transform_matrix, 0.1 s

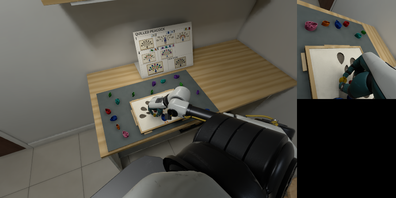R 331 -343 34, 0 0 -100, 90 44 0, 4, tips 16 34 125, 16 61 126, 6 44 69, -10 41 61, -21 40 55. Base. Head -40 52. Camera 54 -54 700, 46 -40 -80, -65 -76 1
matrix: -0.435 0.900 -0.001 0.331 0.900 0.435 -0.002 -0.343 -0.002 -0.002 -1.000 0.034; gripper: 0.004; thumb: 0.016 0.034 0.125; index: 0.016 0.061 0.126; middle: 0.006 0.044 0.069; ring: -0.010 0.041 0.061; little: -0.021 0.040 0.055
base: 0.000 0.000 0.000
head: -0.706 0.909

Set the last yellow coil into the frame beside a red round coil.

matrix: -0.435 0.900 -0.002 0.331 0.900 0.435 -0.003 -0.343 -0.002 -0.003 -1.000 0.034; gripper: 0.003; thumb: 0.016 0.033 0.125; index: 0.016 0.062 0.126; little: -0.021 0.039 0.056
